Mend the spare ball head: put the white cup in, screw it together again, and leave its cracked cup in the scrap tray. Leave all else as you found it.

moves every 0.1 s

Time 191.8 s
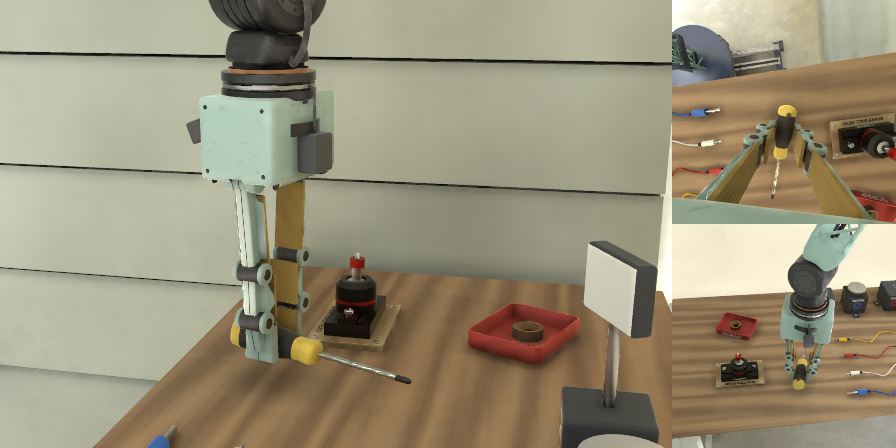C514 R486578456501600500548499588032e445389419

R495452510500496501500
R492457518499496501500
R487465525499496500500
R482477533500495501500
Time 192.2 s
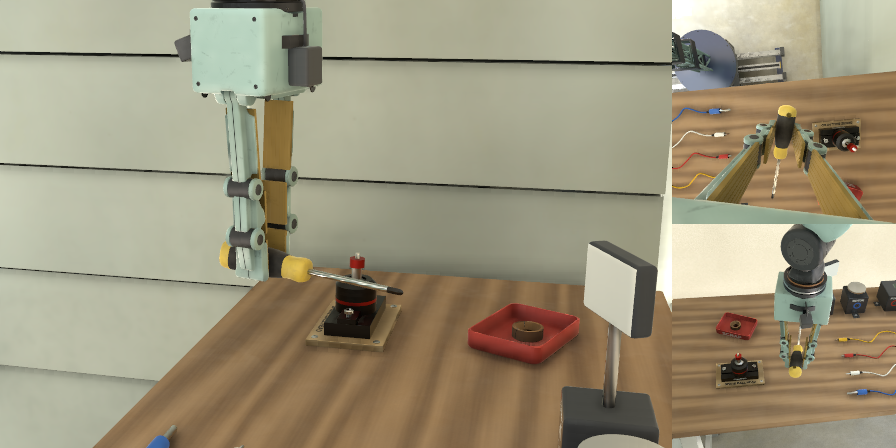C514 R482560463500600500543500590032e433379414

R479486539501495502500
R479493539502495504500
R481498536503495507500
R485501529506495512500
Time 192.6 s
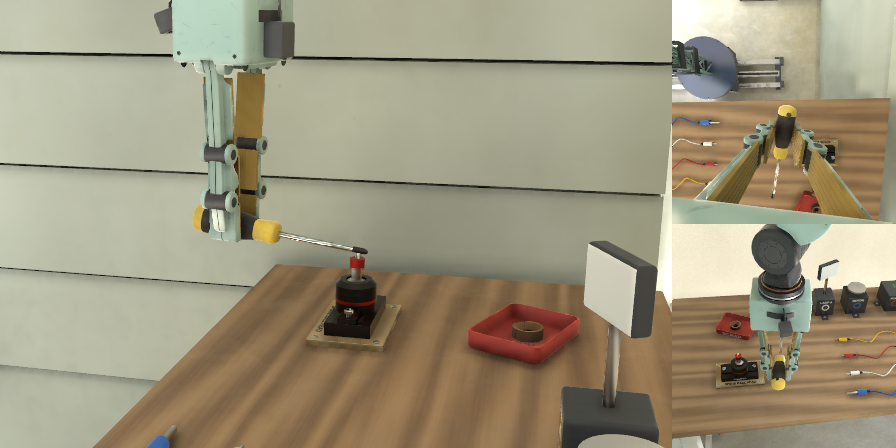C514 R473555479496600500536501593032e428380421

R487503523507496516500
R490503519508496518500
R491503518508496518500
R491504517507496518500
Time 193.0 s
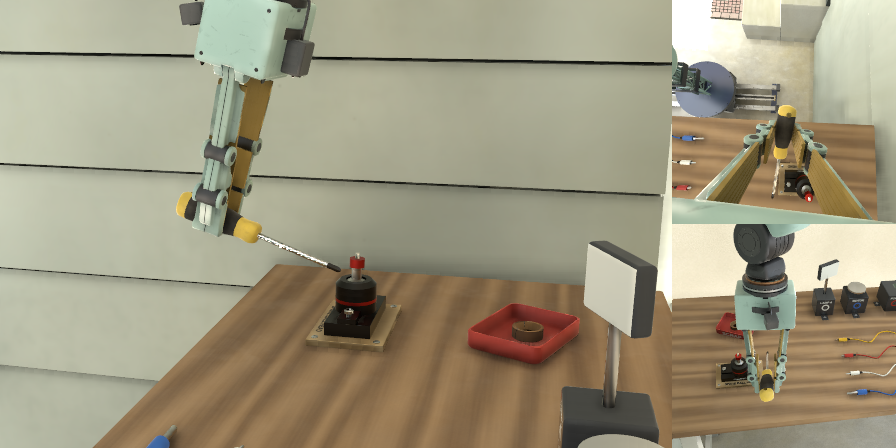C514 R468556488473596507529501596032e438387424

R491504517506496518500
R494505515506496517500
R497507513506497516500
R501509508505498512500
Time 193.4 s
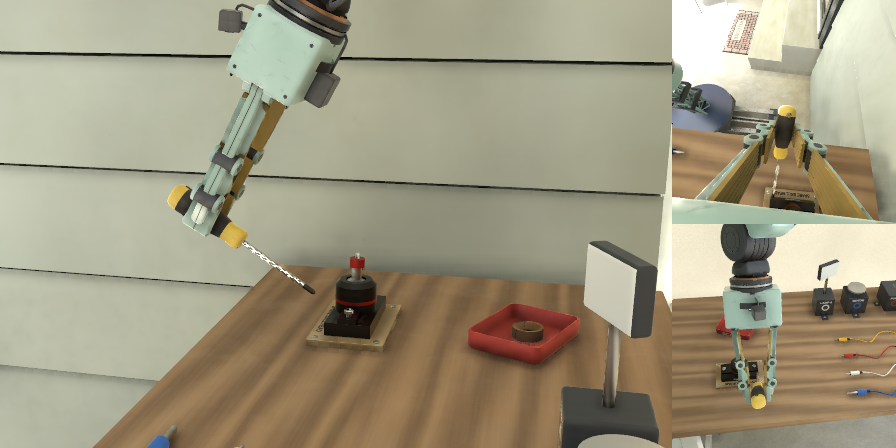C514 R465558494453588511524501597032e450398429

R505512504503499508500
R509512501501500504500
R510512499
R507508498
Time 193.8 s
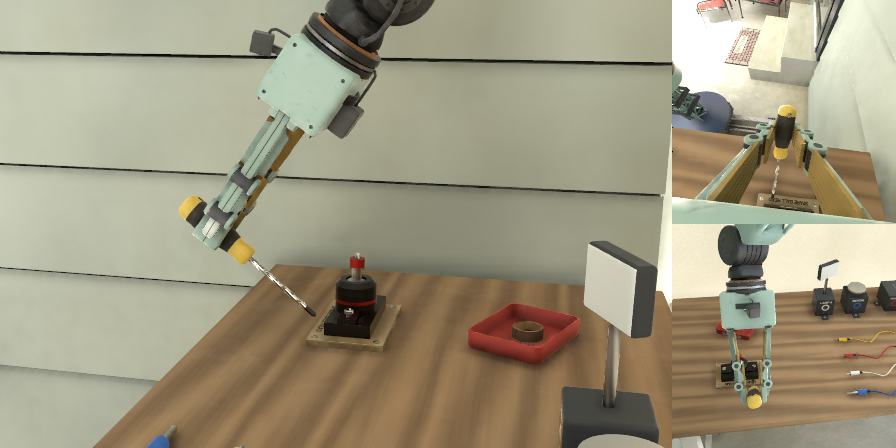C514 R468563495444582512522500598032e457406431

R505506498
hold
hold
hold
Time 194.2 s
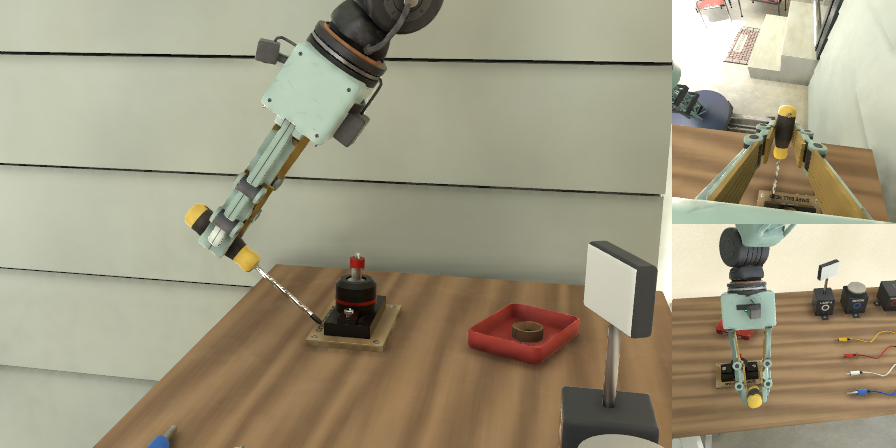C514 R469564495444582513522500597032e459407431

R503500500
R507499499
R509495498500500497500
R509490498499500494500
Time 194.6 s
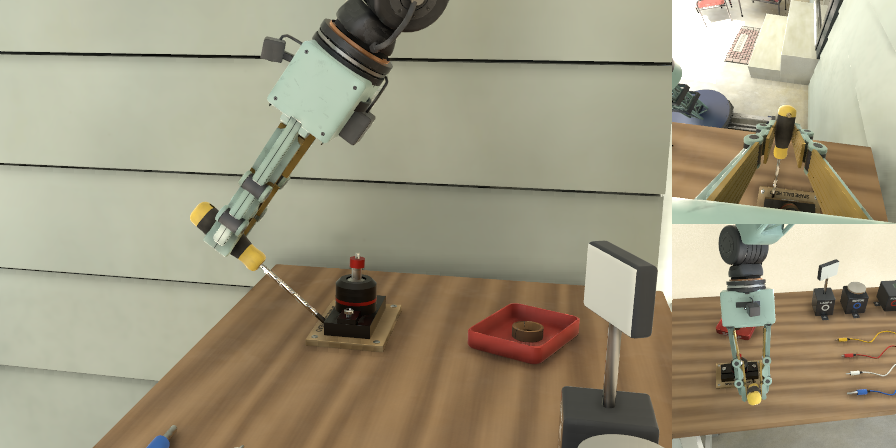C514 R471564495445582513522500597032e459407430

R510486497498499490500
R512485497497499489500
R514485497497500488500
R516485497497500488500
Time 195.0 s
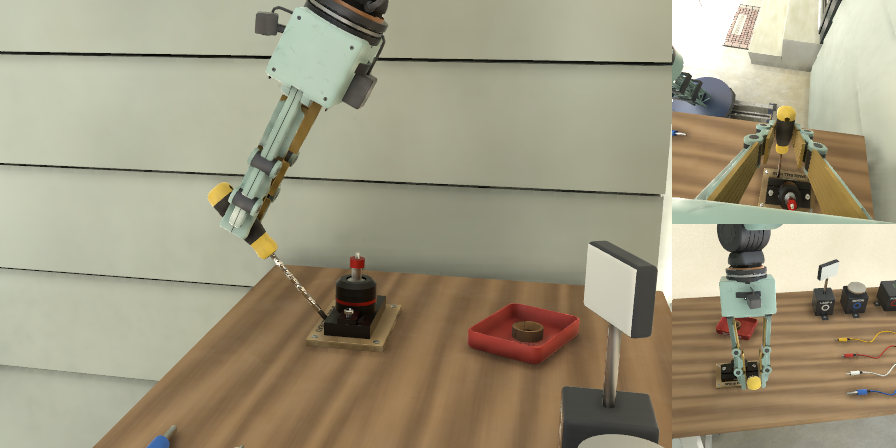C514 R476558493455588511522500597032e452399427

R517485497497499488500
R518487496497499487500
R519488495497500486500
R520489495497500486500
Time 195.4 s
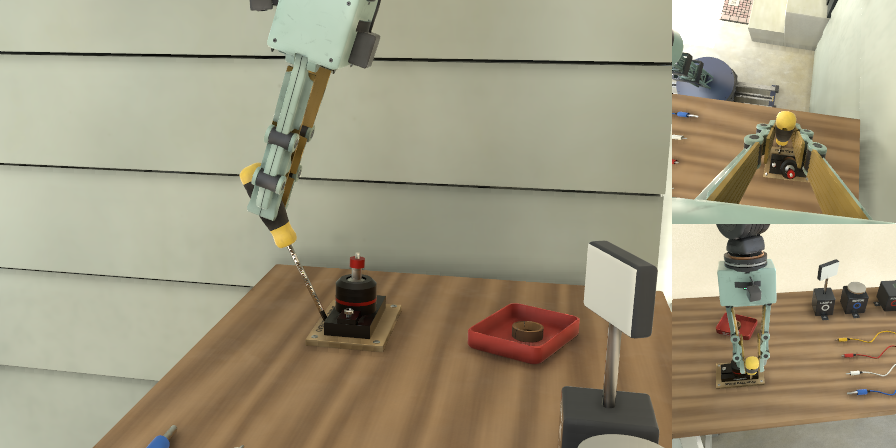C514 R484552492472596507522499598031e445392424

R520491496496500487500
R519493496496500488500
R519495496497500488500
R518496496497500488500
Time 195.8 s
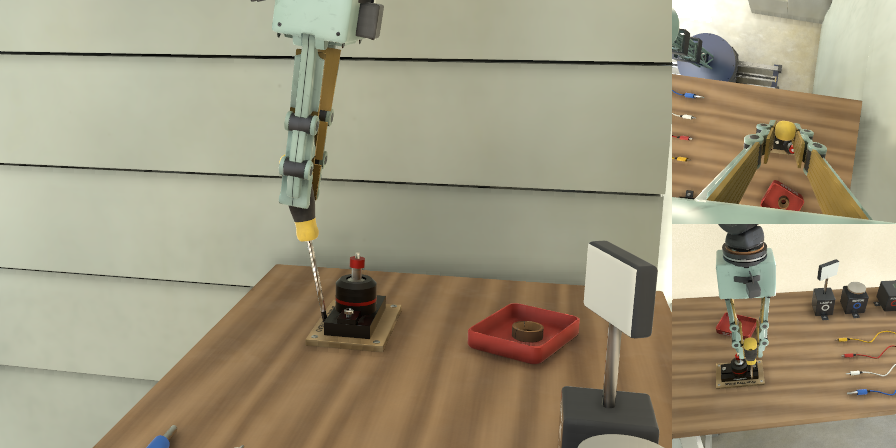C514 R493549490488599503522500598031e440388423

R516498496497500489500
R513499496498500491500
R508499498499500494500
R503499499499500496504
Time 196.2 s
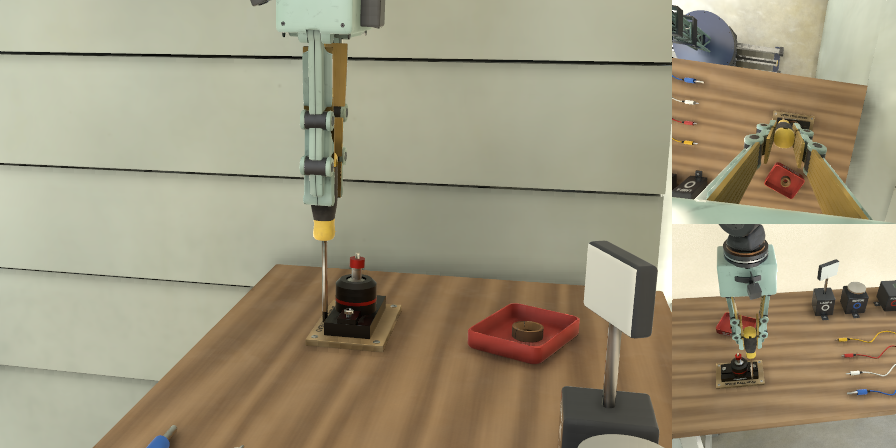C514 R498548488499600501522499598031e438386423

hold
R500499500499500499490
hold
hold
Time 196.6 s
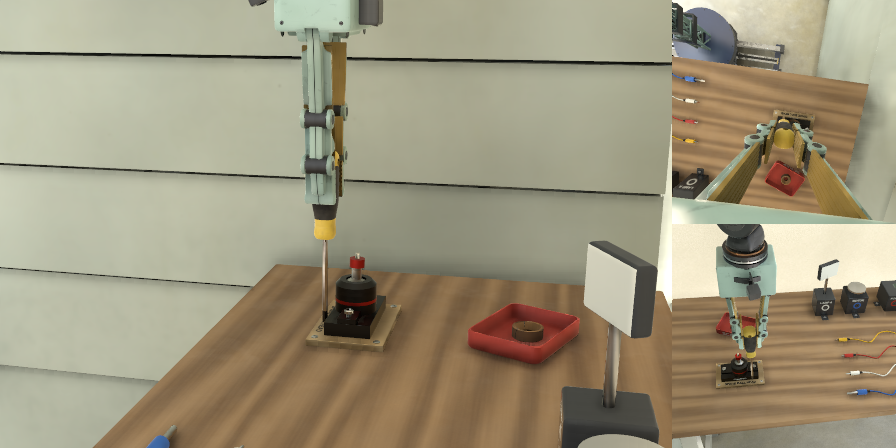C514 R498548488500600500522500598030e437386423

hold
hold
hold
R499497500500499500500
R498493500500496500500
